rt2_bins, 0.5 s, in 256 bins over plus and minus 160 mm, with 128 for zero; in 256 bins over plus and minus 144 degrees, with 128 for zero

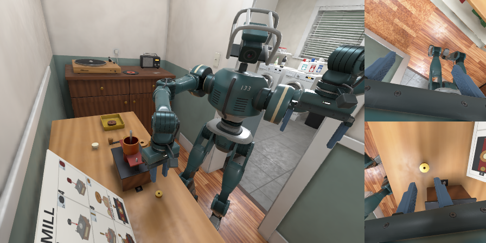R 592 -28 97, -1 -1 -100, 96 -29 0, 34. L 357 312 316, 0 0 -100, 0 -100 0, 110. Base. Camera 912 220 529, -76 -45 -47, -56 82 13

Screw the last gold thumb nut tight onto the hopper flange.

0 129 134 91 128 128 135 176 128 128 128 128 128 128 0 128 128 128
